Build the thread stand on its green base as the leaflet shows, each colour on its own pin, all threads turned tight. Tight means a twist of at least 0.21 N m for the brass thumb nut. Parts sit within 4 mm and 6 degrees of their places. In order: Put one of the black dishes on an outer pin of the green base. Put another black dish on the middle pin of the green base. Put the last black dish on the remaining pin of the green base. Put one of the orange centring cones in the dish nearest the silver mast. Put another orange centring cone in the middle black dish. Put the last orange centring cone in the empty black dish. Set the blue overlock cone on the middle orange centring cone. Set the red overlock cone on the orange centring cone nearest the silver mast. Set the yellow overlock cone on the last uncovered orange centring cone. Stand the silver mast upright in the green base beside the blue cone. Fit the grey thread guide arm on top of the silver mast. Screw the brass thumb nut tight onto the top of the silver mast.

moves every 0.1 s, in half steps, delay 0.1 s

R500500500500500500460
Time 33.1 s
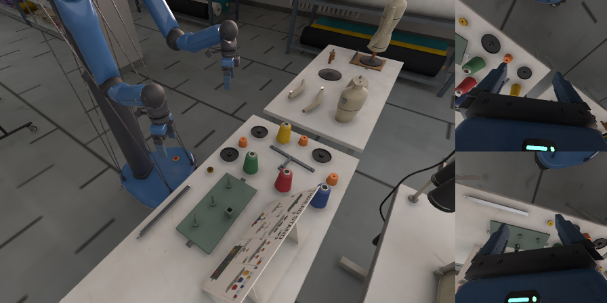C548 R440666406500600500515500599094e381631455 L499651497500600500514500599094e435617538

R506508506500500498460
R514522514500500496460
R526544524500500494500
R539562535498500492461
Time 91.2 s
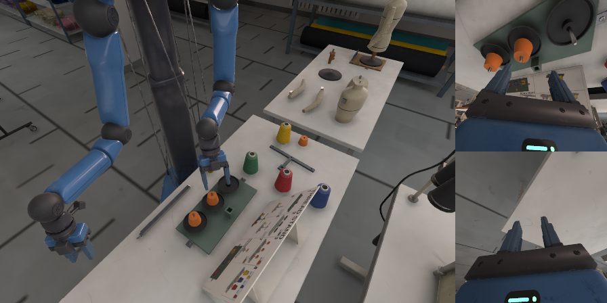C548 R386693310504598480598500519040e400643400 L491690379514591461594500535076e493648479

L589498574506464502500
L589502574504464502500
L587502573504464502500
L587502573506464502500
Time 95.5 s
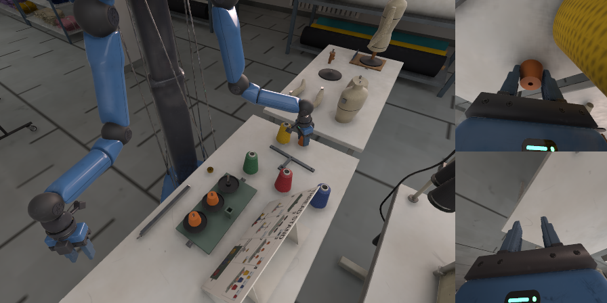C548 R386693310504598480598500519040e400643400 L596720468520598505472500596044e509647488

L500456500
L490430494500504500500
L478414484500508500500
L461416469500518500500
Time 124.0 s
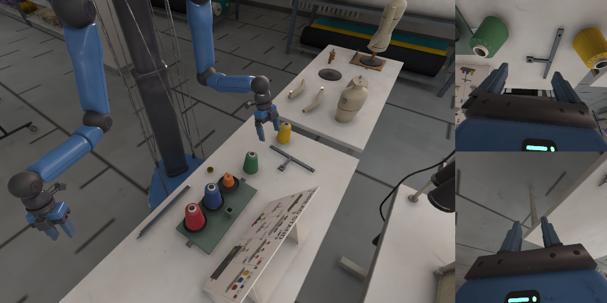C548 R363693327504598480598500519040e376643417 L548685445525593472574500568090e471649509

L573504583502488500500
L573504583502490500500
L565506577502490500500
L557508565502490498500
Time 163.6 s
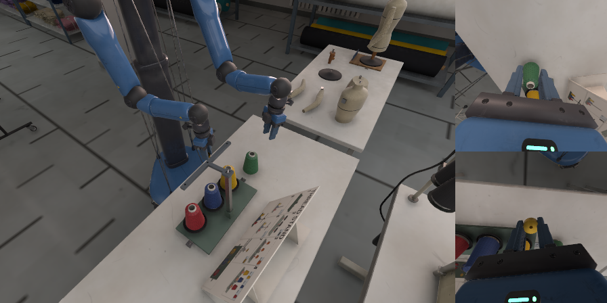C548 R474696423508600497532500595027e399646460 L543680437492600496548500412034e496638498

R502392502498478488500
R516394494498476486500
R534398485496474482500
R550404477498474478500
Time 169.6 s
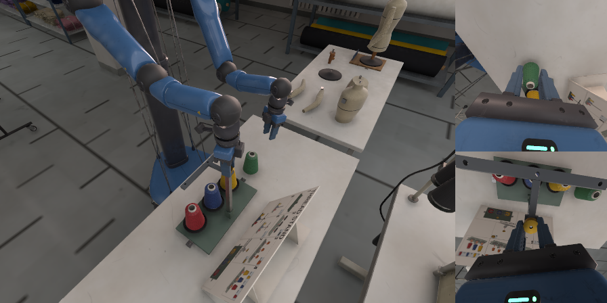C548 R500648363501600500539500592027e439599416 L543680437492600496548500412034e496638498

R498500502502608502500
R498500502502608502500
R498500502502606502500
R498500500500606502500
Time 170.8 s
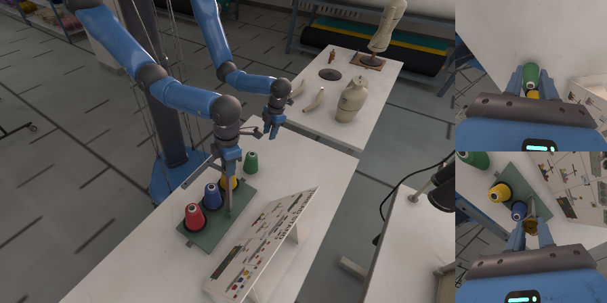C548 R500649363501600499531499405027e440599416 L543680437492600496548500412034e496638498

R498502500502608502500
R498502500502602502500
R498502502502534500500
R500498500500446500500
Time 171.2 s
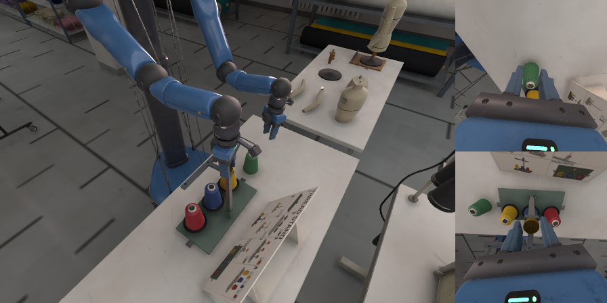C548 R499649363500600500460500408040e440599416 L543680437492600496548500412034e496638498

R500498500500400500500
R500498502500392500500
R500498502500390500500
R500498500500390500500
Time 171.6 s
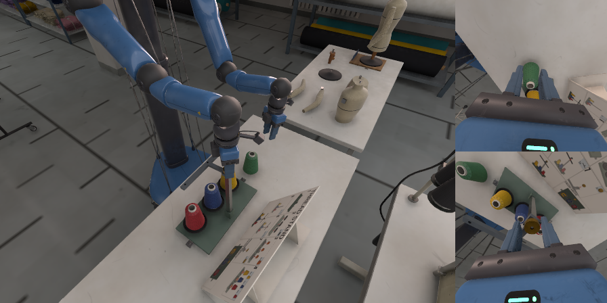C548 R499649363500600500530500405040e440599416 L543680437492600496548500412034e496638498

R500500500500390500500
R498500500498390498500
R500498500500390498500
R500500500500390500500
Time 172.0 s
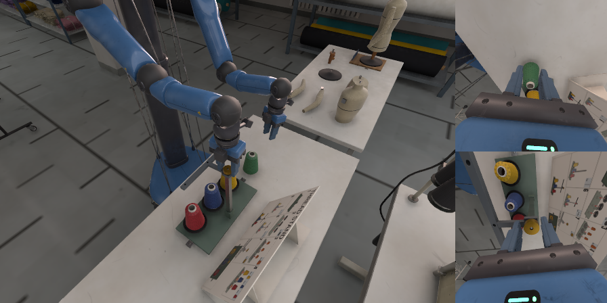C548 R499649363501600500591499458040e440599416 L543680437492600496548500412034e496638498

R500498500498390500500
R498500502498390500500
R500500502500390500500
R500500500500390500500
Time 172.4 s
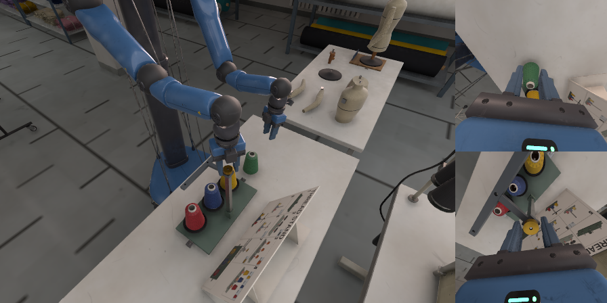C548 R499649363500600500592500539040e440599416 L543680437492600496548500412034e496638498

R500498500500390500500
R498498500500390500500
R500498500500390500500
R500500500500390500500
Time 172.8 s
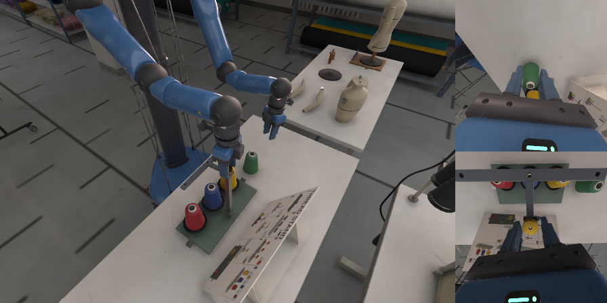C548 R499649363500600500533499594040e440599416 L543680437492600496548500412034e496638498

R500500500498390498500
R500500500498390498500
R498500502500390500500
R498498502500390500500
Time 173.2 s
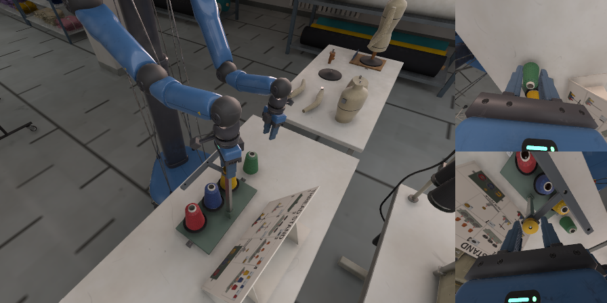C548 R500649363501600500453500588040e439599416 L543680437492600496548500412034e496638498

R500498500500390500500
R500500500498390500500
R500500500498390498500
R500500502500390500460
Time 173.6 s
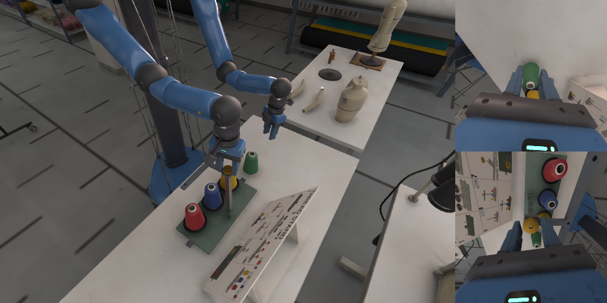C548 R499649363500600500403500524040e440599416 L543680437492600496548500412034e496638498

R500498500500390500500
R500498500500394500500
R498500500500428500500
R500500500500470500500
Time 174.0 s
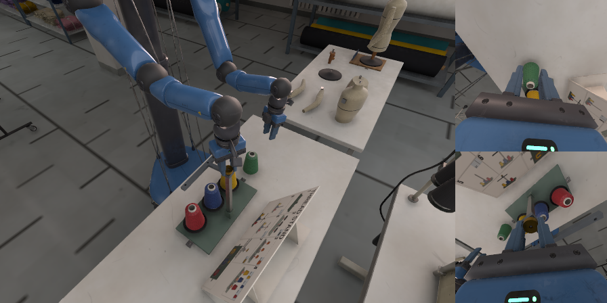C548 R499649363500600500414500448028e440598416 L543680437492600496548500412034e496638498

hold
hold
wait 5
R498500500
hold
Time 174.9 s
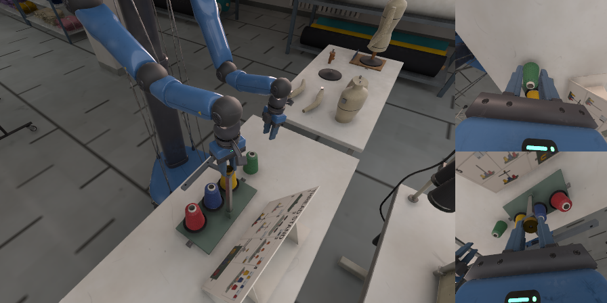C548 R499649363500600500418500443028e440598416 L543680437492600496548500412034e496638498

hold
R500500500500546500500
R500500500500592500500
R500500500500610500500
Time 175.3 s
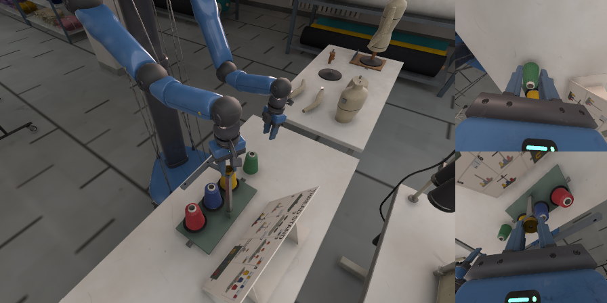C548 R499649363500600501407500464028e440598416 L543680437492600496548500412034e496638498

R498500500500610500500
R498500500500610502500
R498500500500610502500
R498500500502610502500
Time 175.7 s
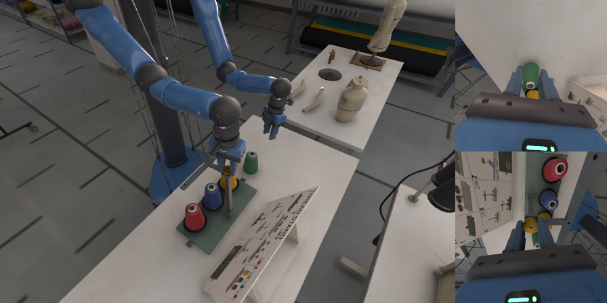C548 R500649363501600500411501545028e439599416 L543680437492600496548500412034e496638498

R498500502502610502500
R498500502502610502500
R500500502502610500500
R500500502502610500500
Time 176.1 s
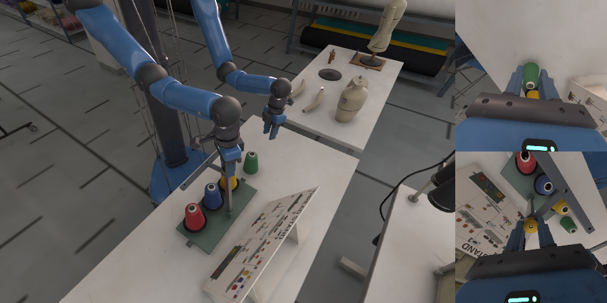C548 R499649363501600500473500596028e440599416 L543680437492600496548500412034e496638498

R498500502502610500500
R498500502500610502500
R498500502500610502500
R498500502502612500500
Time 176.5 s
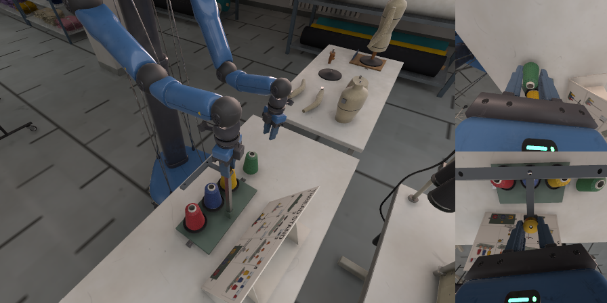C548 R500649363500600500553500585028e440599416 L543680437492600496548500412034e496638498

R498500502502612500500
R500500502500610500500
R500500502500610500500
R498500502502610500500
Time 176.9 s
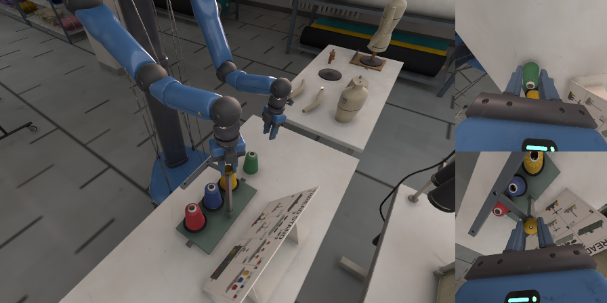C548 R500649363501600500598499518027e440599416 L543680437492600496548500412034e496638498

R498500500502610502500
R498500500502610502500
R498500502502610502500
R498500502502610502500
